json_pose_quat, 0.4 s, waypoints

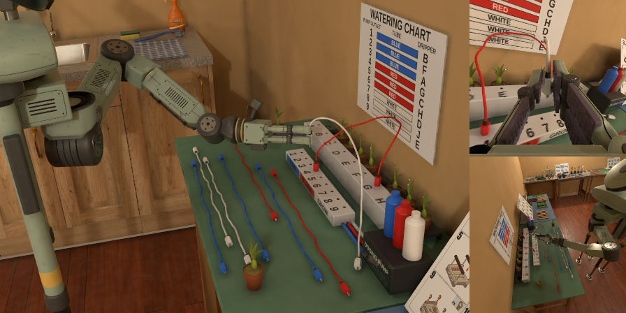R 761 -149 174, 76 -65 0, -63 -73 26, 13. Base. Camera 133 -1215 720, 34 83 -44, 91 -41 -6
{"arm": {"position": [0.761, -0.149, 0.174], "rotation": [0.331, 0.690, -0.157, 0.625], "gripper": 0.013}, "base": [0.000, 0.000, 0.000]}

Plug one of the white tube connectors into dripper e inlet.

{"arm": {"position": [0.759, -0.162, 0.128], "rotation": [0.133, 0.715, -0.054, 0.685], "gripper": 0.000}}
